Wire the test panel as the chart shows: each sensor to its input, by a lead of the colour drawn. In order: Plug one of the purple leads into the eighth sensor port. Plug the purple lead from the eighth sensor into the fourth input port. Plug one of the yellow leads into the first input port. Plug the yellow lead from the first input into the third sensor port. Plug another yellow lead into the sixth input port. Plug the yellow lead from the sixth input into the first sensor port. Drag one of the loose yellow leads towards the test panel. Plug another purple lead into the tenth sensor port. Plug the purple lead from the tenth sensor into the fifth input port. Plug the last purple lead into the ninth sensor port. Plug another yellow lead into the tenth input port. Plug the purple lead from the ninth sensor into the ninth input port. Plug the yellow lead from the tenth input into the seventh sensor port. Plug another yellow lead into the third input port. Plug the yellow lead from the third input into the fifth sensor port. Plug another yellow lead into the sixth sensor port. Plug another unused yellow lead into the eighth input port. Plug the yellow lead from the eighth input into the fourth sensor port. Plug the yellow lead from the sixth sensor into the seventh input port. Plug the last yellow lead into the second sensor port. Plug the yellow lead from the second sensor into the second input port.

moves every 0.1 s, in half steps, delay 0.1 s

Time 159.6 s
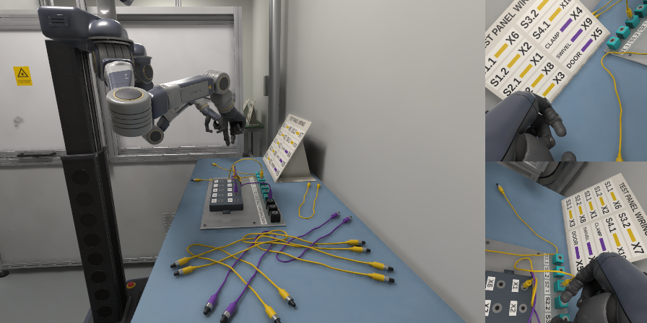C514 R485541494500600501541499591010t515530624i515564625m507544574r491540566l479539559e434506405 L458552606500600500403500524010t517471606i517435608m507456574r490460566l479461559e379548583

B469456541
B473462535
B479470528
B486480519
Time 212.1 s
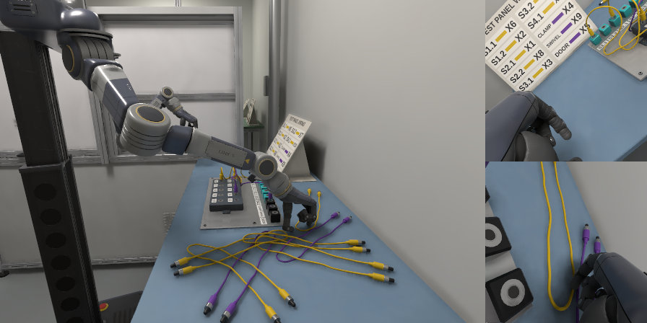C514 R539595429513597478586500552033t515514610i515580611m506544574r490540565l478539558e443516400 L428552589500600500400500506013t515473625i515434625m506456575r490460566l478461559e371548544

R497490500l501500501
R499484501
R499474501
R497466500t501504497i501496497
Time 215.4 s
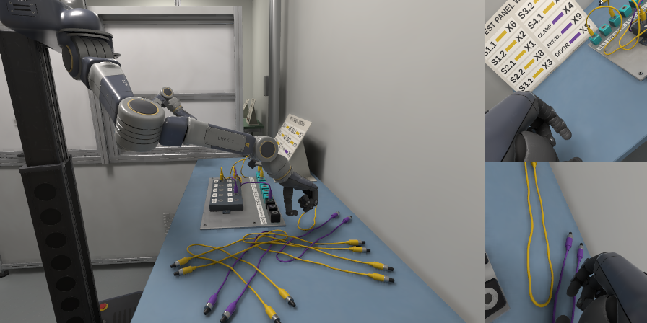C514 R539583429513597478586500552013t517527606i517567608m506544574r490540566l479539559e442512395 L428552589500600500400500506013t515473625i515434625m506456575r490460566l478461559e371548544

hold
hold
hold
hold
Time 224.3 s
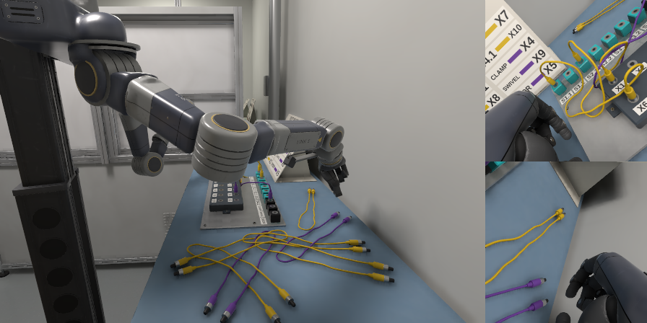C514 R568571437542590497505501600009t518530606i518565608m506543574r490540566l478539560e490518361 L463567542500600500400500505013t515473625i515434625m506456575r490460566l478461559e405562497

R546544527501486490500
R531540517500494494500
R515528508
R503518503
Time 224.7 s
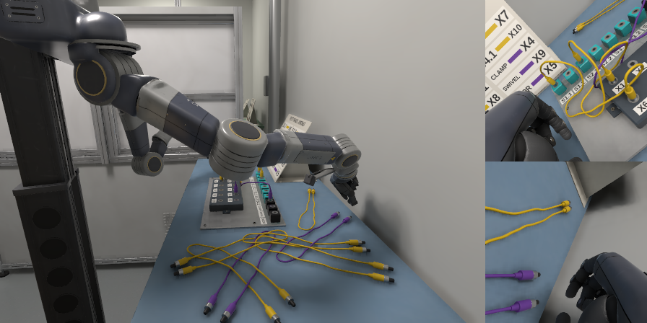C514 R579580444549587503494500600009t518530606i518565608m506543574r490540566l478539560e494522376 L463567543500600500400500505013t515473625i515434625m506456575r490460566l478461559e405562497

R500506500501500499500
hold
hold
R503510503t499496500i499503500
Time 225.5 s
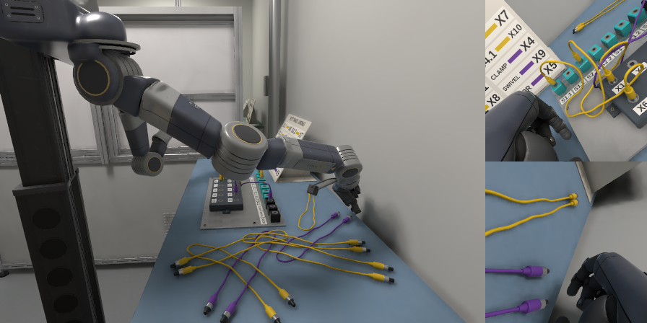C514 R582588445550587503494500600016t517525607i517568608m506543574r490540566l478539560e495525383 L462567543500600500400500505013t515473625i515434625m506456575r490460566l478461559e405562497

R497532497
R497524497
R496514499
R497506500
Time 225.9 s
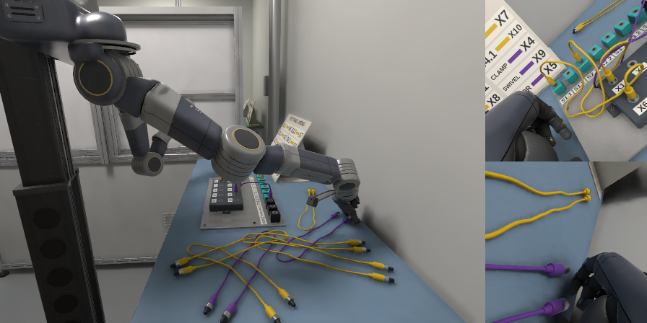C514 R582595445550587503494500600016t517525606i517569608m506543574r490540566l478539560e494527387 L462567543500600500400500505013t515473625i515434625m506456575r490460566l478461559e405562497

R496502499
R490502494
R485502487i500501500
R487504488
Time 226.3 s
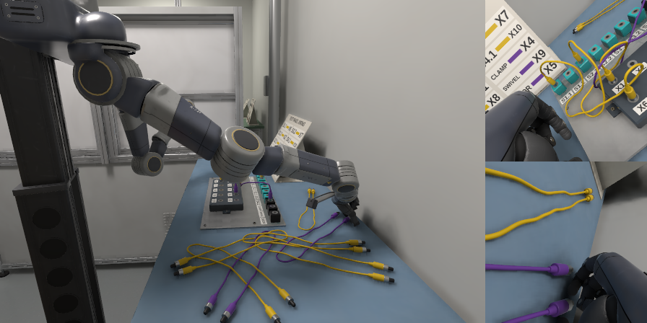C514 R581596445550587504494500600016t517525606i517569607m506543574r490540566l478539560e494528387 L462567543500600500400500505013t515473625i515434625m506456575r490460566l478461559e405562497

R493508493
Ri500500501
hold
Rt501504501i500496501
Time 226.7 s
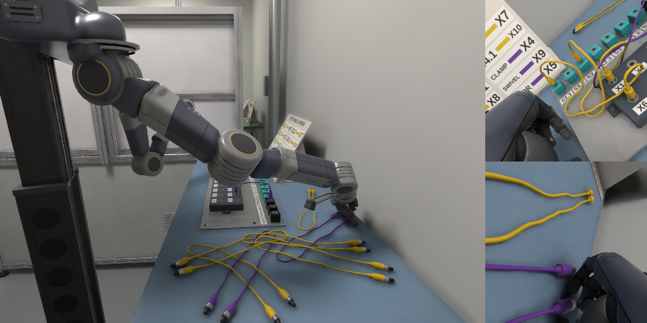C514 R580596444550586504494499600017t517525606i517569607m506543574r490540566l478539560e493529385 L462566543500600500400500505013t515473625i515434625m506456575r490460566l478461559e405562497

hold
Ri501496501
Rt501502500i501495500
Rt501502500
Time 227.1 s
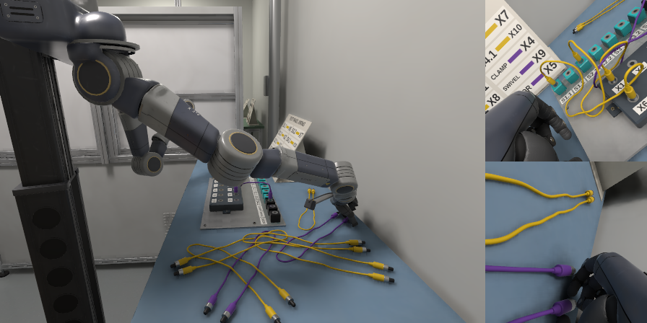C514 R580596444550586504494499600012t517528606i517567607m506543574r490540566l478539560e493529385 L462567543500600500400500505013t515473625i515434625m506456575r490460566l478461559e405562497

Rt501502500i501496501
Rt501503500i500496501
Ri500496501
Rt500500501i500496501
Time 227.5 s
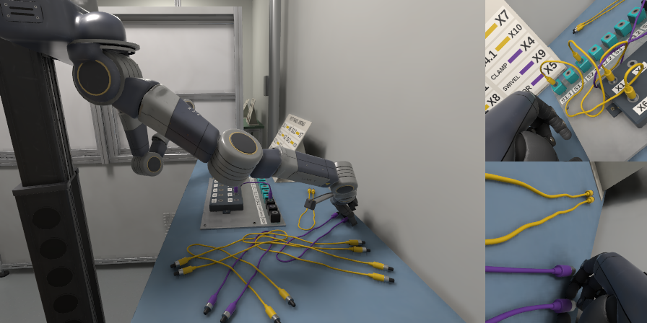C514 R580596444550586504494499600008t517530606i518563607m506543574r490540566l478539560e493529385 L462567543500600500400500505013t515473625i515434625m506456575r490460566l478461559e405562497

Rt501500500i500499500
Rt501503498i501497498m500500498r500500498l500500498
Rt501506497i501494497m500500497r500500497l501500497
Rm500500497r500500497
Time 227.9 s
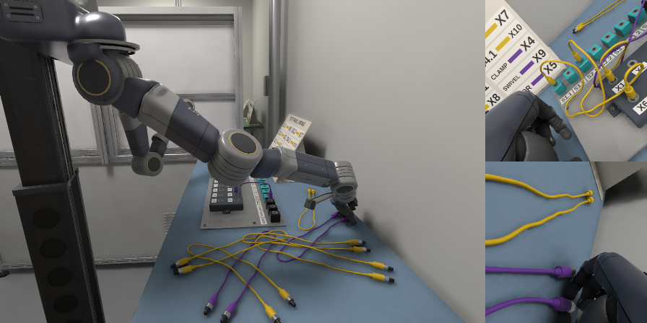C514 R580596444550586504494499600005t517532606i518561607m506543574r490540566l478539559e493529385 L462567543500600500400500505013t515473625i515434625m506456575r490460566l478461559e405562497

Rt501506499i501494499m500500497r500500497l501501497
Rm500500497r500500497
Ri501494499m500500497r500500497l500500498
R496502496t500506498i501493498m500500497r500500497l500500498
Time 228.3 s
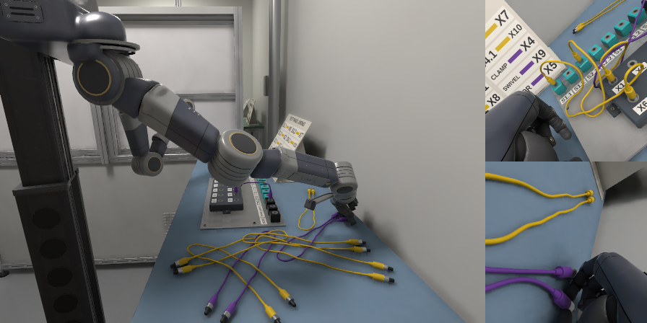C514 R580596444550586504494499600002t518534605i518559606m507543570r490540562l479540556e493529385 L462567543500600500400500505013t515473625i515434625m506456575r490460566l478461559e405562497

R496496496m500500497l500500498
R498486496m500500497r500501497l500501498e505490488
R497474497m500500497l500501498e506484484
R497462500t501502499i501496498m500501498
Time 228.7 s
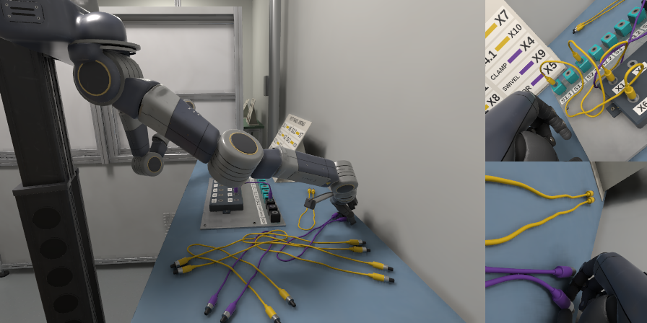C514 R580596444550587503494500600001t518535605i518559608m507543566r490540559l479540553e493528383 L463567543500600500400500505013t515473625i515434625m506456575r490460566l478461559e405562497

R497460500t500501500r499502499l500501499
R496470499t500502500m500501500r499502500
Rm500500501l500500501
Rr500500501
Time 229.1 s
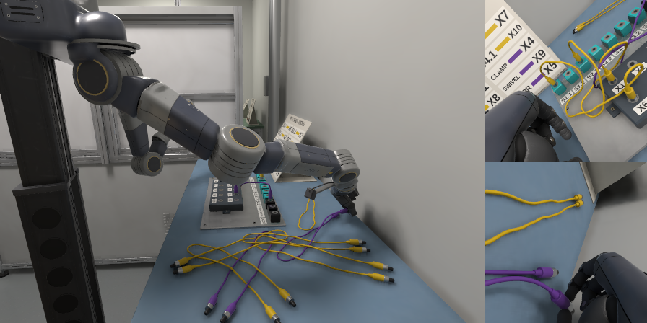C514 R580588444550587503494500600003t518534606i519559608m507544564r490542557l478542551e494525379 L462566543500600500400500505013t515473625i515434625m506456575r490460566l478461559e405562497

R499496501
hold
hold
hold
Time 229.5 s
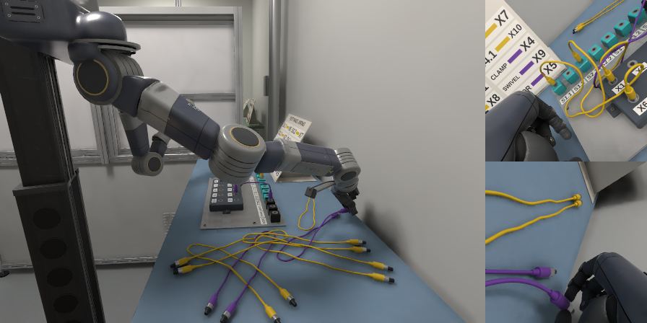C514 R580588444550587503494500600003t517534606i519559608m507544564r490542558l478541552e494525379 L463567543500600500400500505013t515473625i515434625m506456575r490460566l478461559e405562497

hold
hold
hold
R494486500 L504488490500502500500
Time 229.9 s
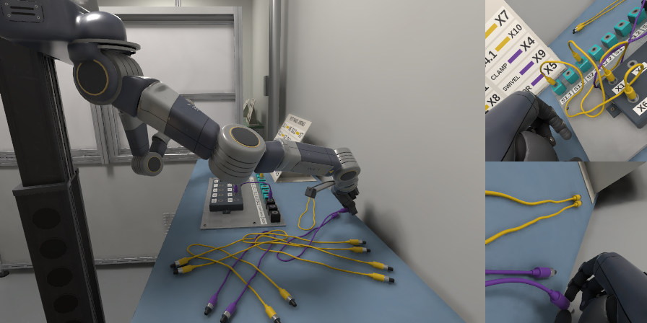C514 R580588444550587503494500600003t517534606i519559608m507544564r490542558l478541552e494525379 L462567543500600500400500505013t515473625i515434625m506456575r490460566l478461559e405562497

R493470502501502501500t501505497i501495497 L514474475504506498500
R483452507505506510500t501506497i501494497r500500499l501500499 L530464451513520498500
R471442512511514521500m500501499 L543460431521536497500
R464442516522522530500r500501498 L550462422528546493500
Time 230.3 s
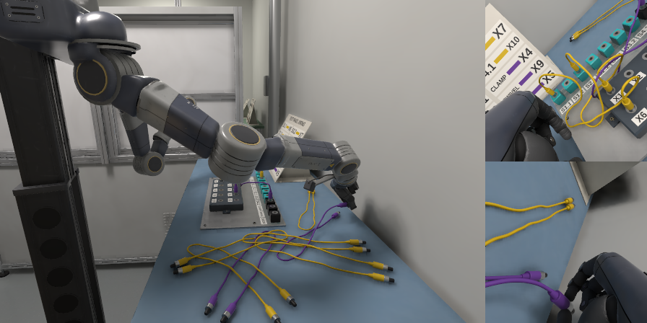C514 R578582445547588504496498600002t518534606i519558607m507544564r490542558l478541552e494523376 L466562537501600504401500513013t515473625i515434625m506456575r490460566l478461559e406562497

R459448520531530538500i501494497l500501499e494492473 L550466419529552488500
R453456520536532540500t500507498i501493497m500500499e487504470 L546470421528554487500
R450462520541534539500t500506498i501494497e475522468 L548472422527554484500
R450468520546534535500i501493496e463538467 L548474422526556480500
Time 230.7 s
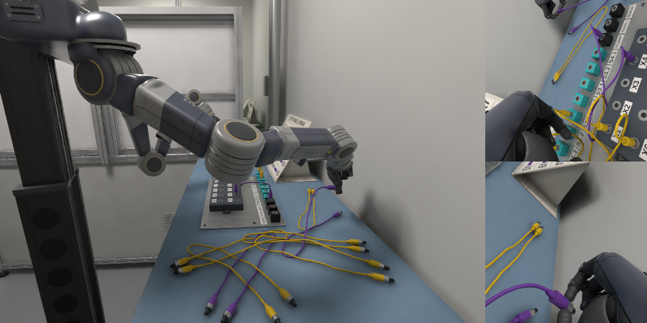C514 R570572448528595513515482597003t518534606i519558608m507545563r490543556l478542551e492522369 L477555522511597522410500544013t515473625i515434625m506456575r490460566l478461559e409561497

R447472520547534531500e451548468 L546474423524556476500
R443478519550532525500e437560471 L547476426521556473500
R440480522551532521500 L547480426517556472500
R436482524551532518500t502507497i502492495 L547482429515554471500
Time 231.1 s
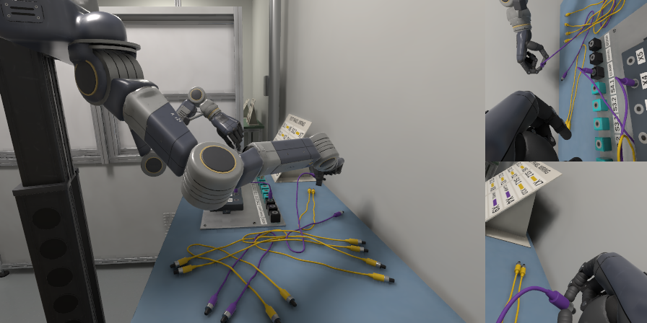C514 R557565454510588546549456575002t517534606i518558608m507545563r490543556l478542551e481532361 L490548503541586530441500581013t515473625i515434625m506456575r490460566l478461559e411561496

R432486525548530513500t501505498i501493496 L547484432511552470500
R431488530542526507500t501507497i501492495e407568514 L548486430508554470500
R432488531533520505500t501506498i501493496e418556521 L551488430507552468500
R441490528520512502500e439536515 L555492431502548470500
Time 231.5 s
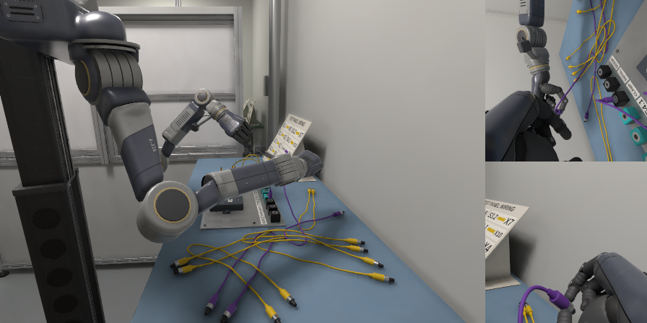C514 R543561461516568571568440542002t517534606i518558608m507545563r490543556l478542551e461548361 L502544486568572515479500598013t515473625i515434625m506456575r490460566l478461559e414560496

R449494524510504501500e463516505 L558496434500544473500
R462496519 L553504443499532480500
R474498512500500500500 L544510453498520487500
R485498505 L529514470498510493500
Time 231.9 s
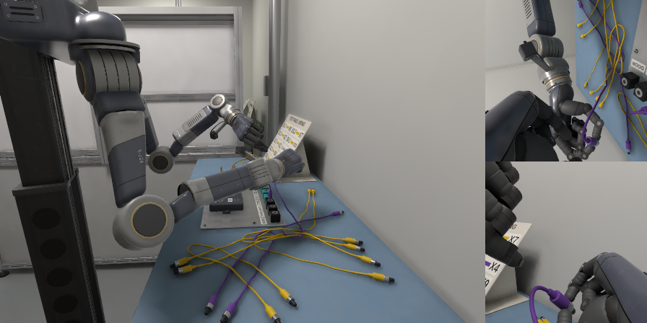C514 R533559466519561577571437532002t517534606i518558608m507545563r490543556l478542551e451553363 L516543471582557492511500599013t515473625i515434625m506456575r490460566l478461559e420558496

L516514485
L507508495
hold
hold
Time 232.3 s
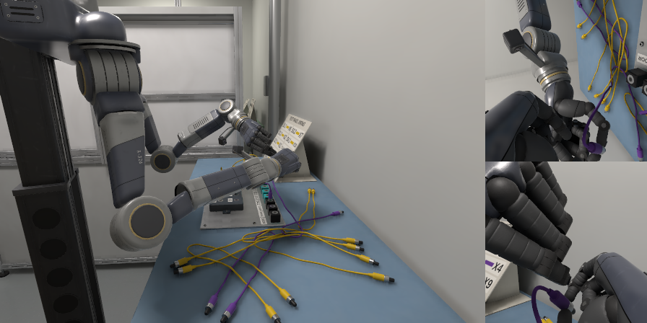C514 R531559467520561577571437532002t517534606i518558608m507545563r490543556l478542551e450554363 L521546466583555487515500599013t515473625i515434625m506456575r490460566l478461559e422557496

hold
hold
hold
hold
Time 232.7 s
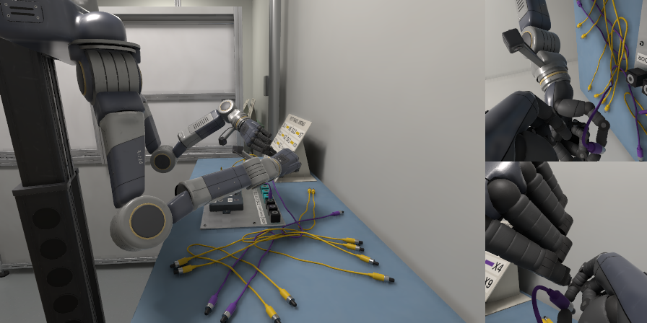C514 R531559467519561577571437532002t517534606i518558608m507545563r490543556l478542551e450554363 L521546466583554487515500599013t515473625i515434625m506456575r490460566l478461559e422557496

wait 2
L499500501
L502506504496506502500
L507510507493510502500
L510518504494506500500
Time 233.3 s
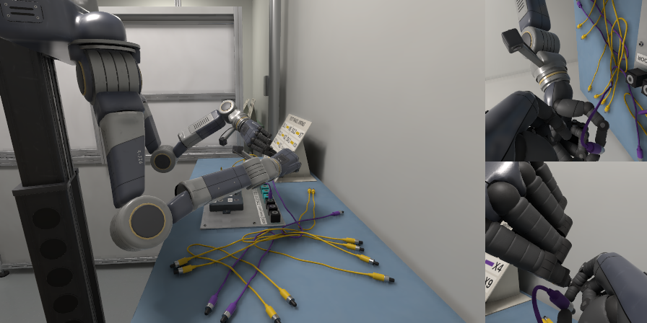C514 R531559467519561577571437532002t517534606i518558608m507545563r490543556l478542551e450554363 L521547467582555485517501599013t515473625i515434625m506456575r490460566l478461559e423557496

L511524499497502500500
L508524497
L507520498
L504514498
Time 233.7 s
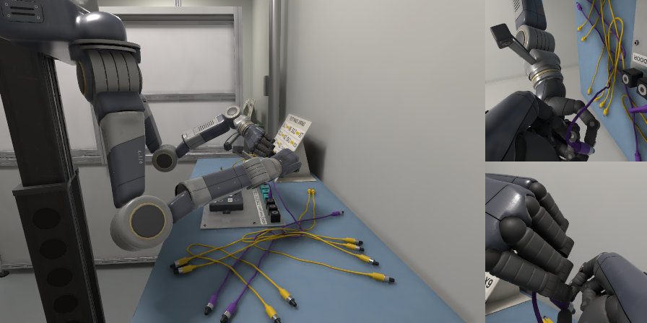C514 R531559467519561577571437532002t517534606i518558608m507545563r490543556l478542551e450554363 L524551467582555481520504598013t515473625i515434625m506456575r490460566l478461559e423556496

L501506499
hold
hold
hold
